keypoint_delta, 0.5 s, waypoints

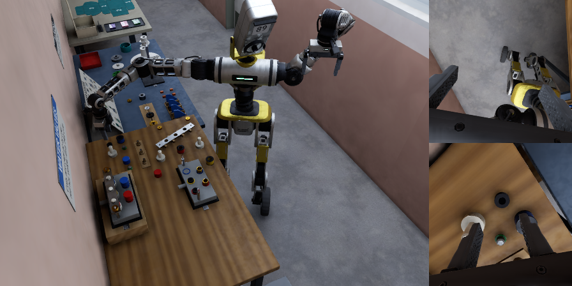R -578 1147 1258, 0 100 0, 5 0 100, 50. L 389 716 1123, 0 100 0, -99 0 14, 110. Base. Camera 2097, -2 70 72, 100 3 0

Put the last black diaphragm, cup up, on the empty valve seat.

R487544507497499500502499500 L500500500 B500500500
